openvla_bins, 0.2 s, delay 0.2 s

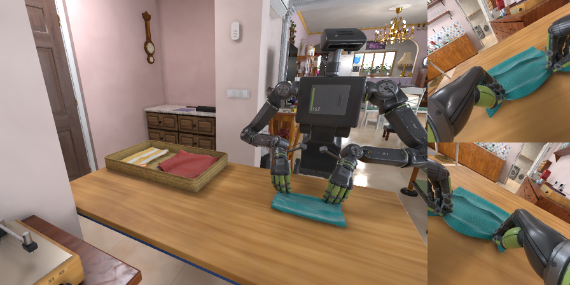R 314 203 900, 15 99 -1, -40 5 -92, 0, tips 16 40 125, 21 47 124, 3 51 126, -13 47 121, -27 49 109. L 447 223 836, -32 92 22, 49 -4 87, 0, tips 16 -37 125, 22 -50 126, 4 -50 126, -12 -47 122, -27 -49 110. Base. Camera 1295, -1 -95 -31

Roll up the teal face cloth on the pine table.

128 109 121 130 128 128 0 128 128 128 128 128 128 128 128 128 128 128 128 128 128 128 127 109 121 130 128 128 1 128 128 128 128 128 128 128 128 128 128 128 128 128 128 128 128 128 128
